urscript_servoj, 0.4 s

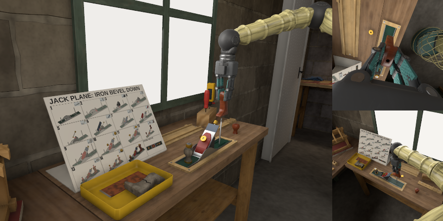R joints 138 55 36 105 -67 -73 -26, 705 -398 228, 0 1 -100, -87 50 0, 23. Torso joints 680. Base. Camera 773 658 426, 17 -95 -26, -98 -18 3
servoj([2.4167, 0.9522, 0.6219, 1.8403, -1.1689, -1.2695, -0.4482])
rq_move(202)
set_torso([0.680])
set_base([0.000, 0.000, 0.0000])

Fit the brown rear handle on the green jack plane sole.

servoj([2.4072, 0.9522, 0.6164, 1.8382, -1.1723, -1.2574, -0.4515])
rq_move(223)
set_base([0.000, 0.000, -0.0001])
